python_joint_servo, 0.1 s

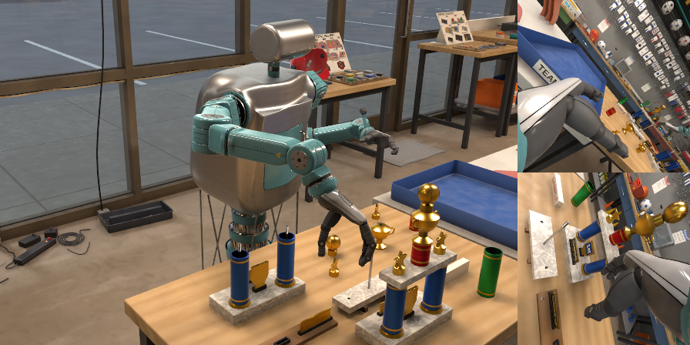R joints 115 58 -105 63 94 -54 -23, 648 -496 186, 6 -29 -95, 93 37 -6, 71, tips 15 4 124, 21 90 126, 4 90 125. L joints -25 16 49 123 118 -69 25, 323 328 149, 25 -97 3, -96 -24 14, 96, tips 15 12 123, 21 -106 124, 4 -106 125. Torso joints 239. Base. Camera 1145 -1441 781, -57 74 -36, 79 61 1
right.servo_j([2.006, 1.012, -1.832, 1.097, 1.646, -0.942, -0.404])
right.gripper.move(0.071)
right.move_thumb(0.015, 0.004, 0.124)
right.move_index(0.021, 0.090, 0.126)
right.move_middle(0.004, 0.090, 0.125)
left.servo_j([-0.428, 0.281, 0.857, 2.147, 2.056, -1.205, 0.430])
left.gripper.move(0.096)
left.move_thumb(0.015, 0.012, 0.123)
left.move_index(0.021, -0.106, 0.124)
left.move_middle(0.004, -0.106, 0.125)
torso.move(0.239)
base.move(0.000, 0.000, 0.000)

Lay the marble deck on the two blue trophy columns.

right.servo_j([2.071, 0.960, -1.958, 1.302, 1.395, -0.931, 0.084])
left.servo_j([-0.427, 0.281, 0.856, 2.145, 2.056, -1.206, 0.430])
